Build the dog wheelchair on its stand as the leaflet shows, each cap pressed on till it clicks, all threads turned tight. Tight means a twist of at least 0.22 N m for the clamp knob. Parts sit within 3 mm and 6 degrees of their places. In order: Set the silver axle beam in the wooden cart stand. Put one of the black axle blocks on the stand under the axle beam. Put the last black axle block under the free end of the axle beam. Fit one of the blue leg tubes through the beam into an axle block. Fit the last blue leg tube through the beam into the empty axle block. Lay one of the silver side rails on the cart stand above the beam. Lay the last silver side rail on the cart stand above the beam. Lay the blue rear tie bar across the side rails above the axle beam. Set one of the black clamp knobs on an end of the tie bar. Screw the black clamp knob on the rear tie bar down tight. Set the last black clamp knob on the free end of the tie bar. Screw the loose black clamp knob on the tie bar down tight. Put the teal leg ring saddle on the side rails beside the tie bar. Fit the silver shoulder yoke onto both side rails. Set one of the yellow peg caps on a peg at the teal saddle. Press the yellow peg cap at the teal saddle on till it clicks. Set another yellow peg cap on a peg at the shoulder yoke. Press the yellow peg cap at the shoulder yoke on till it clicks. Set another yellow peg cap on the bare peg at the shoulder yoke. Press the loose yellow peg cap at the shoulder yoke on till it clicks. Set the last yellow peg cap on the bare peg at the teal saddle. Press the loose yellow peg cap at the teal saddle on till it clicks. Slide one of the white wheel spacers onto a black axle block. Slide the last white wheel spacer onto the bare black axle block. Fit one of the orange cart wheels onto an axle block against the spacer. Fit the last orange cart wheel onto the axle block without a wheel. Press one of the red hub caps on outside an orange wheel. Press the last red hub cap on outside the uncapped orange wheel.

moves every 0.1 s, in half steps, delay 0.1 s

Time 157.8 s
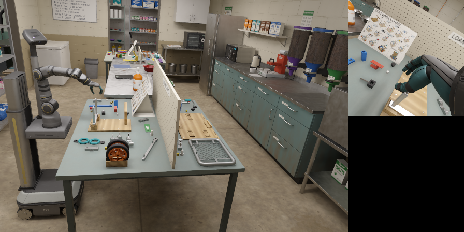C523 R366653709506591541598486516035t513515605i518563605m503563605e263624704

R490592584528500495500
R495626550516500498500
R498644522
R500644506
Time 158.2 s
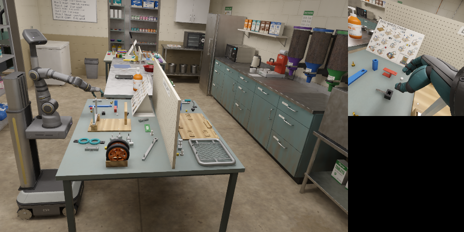C523 R364670721508585553597482514035t513515605i518563605m503563605e259624703

R500636500
R499610498
R499580498
R501544497
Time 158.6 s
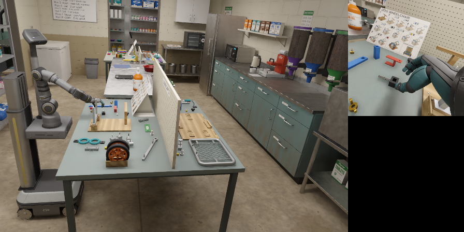C523 R364688721508585553597482514035t513515605i518563605m503563605e264624702

R502520499
hold
hold
hold
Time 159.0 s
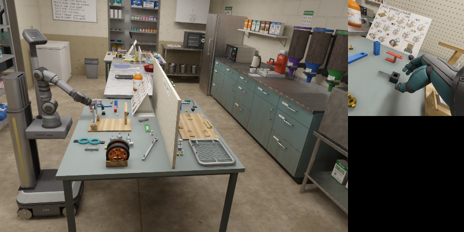C523 R364692721508585553597482514035t513515605i518563605m503563605e267623702

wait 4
R514510507t500496500i500504500m500504500
R528520514
R535532522500498500500i500504500
R536536524
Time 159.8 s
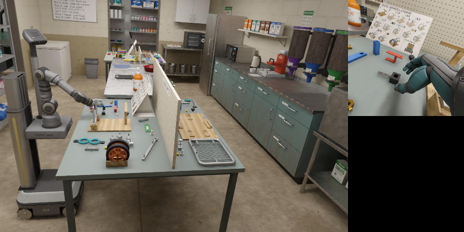C523 R367695723507585553597482515042t513512605i518567605m503567606e271623703

R526538526m500501500
R517538525
R509536522
R506532519
